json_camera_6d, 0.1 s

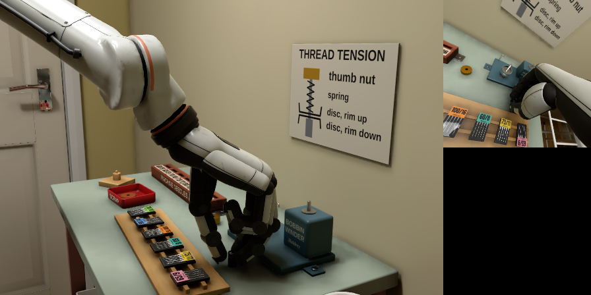R 14 147 654, 0 98 22, 98 -5 21, 9, tips 21 50 177, 34 80 178, 9 80 178, -14 57 94, -31 55 84. Camera 315, 0 -98 -22
{"arm": {"position": [0.014, 0.147, 0.654], "rotation": [-0.219, -0.214, 0.952, 0.976, -0.047, 0.214], "gripper": 0.009, "thumb": [0.021, 0.050, 0.177], "index": [0.034, 0.080, 0.178], "middle": [0.009, 0.080, 0.178], "ring": [-0.014, 0.057, 0.094], "little": [-0.031, 0.055, 0.084]}}

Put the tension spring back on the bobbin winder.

{"arm": {"position": [0.014, 0.147, 0.654], "rotation": [-0.219, -0.214, 0.952, 0.976, -0.047, 0.213], "gripper": 0.001, "thumb": [0.021, 0.054, 0.177], "index": [0.034, 0.074, 0.178], "middle": [0.009, 0.075, 0.178], "ring": [-0.014, 0.057, 0.093], "little": [-0.030, 0.056, 0.084]}}
